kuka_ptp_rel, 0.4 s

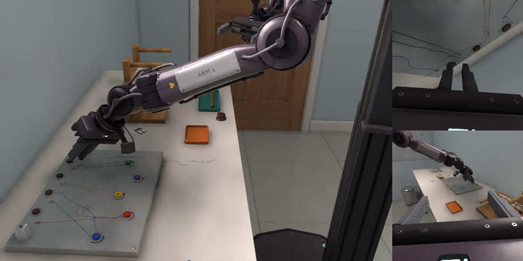R joints 12 76 -76 92 18 63 -143, 327 -234 1039, 25 96 -7, 96 -25 10, 110. L joints 10 12 -9 59 1 -27 -19, 607 303 851, 66 11 -74, 35 83 43, 16. Torso joints 945. Base. Camera 113 944 1327, 25 -84 -48, -96 -29 0

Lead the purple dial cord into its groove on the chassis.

R: PTP_REL {A1 -0.08, A2 0.09, A3 -0.03, A4 0.14, A5 0.09, A6 -0.04, A7 -0.06}
L: PTP_REL {A1 -6.01, A2 3.49, A3 -1.57, A4 10.92, A5 -1.79, A6 -3.80, A7 -2.41}
L: GRIP(55.8)
